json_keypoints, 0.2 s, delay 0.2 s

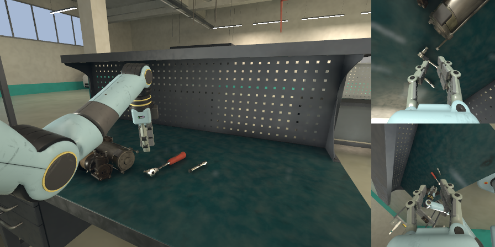R 688 -26 510, 31 40 -86, -67 -55 -49, 34. L 625 407 98, 18 6 -98, 82 54 18, 22. Head 26 16. Camera 160 41 338, 87 42 -27, 44 -90 0
{"right": {"points": [651.8, -73.6, 613.4, 706.7, -10.7, 523.1, 670.3, -40.4, 496.4]}, "left": {"points": [603.2, 400.3, 216.1, 642.1, 418.2, 102.1, 607.5, 395.8, 94.5]}, "head": [0.450, 0.271]}

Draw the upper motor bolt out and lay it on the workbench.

{"right": {"points": [651.9, -73.3, 613.4, 706.8, -10.5, 523.1, 670.4, -40.1, 496.5]}, "left": {"points": [588.3, 420.2, 213.7, 638.6, 428.7, 103.1, 599.8, 416.7, 92.5]}}
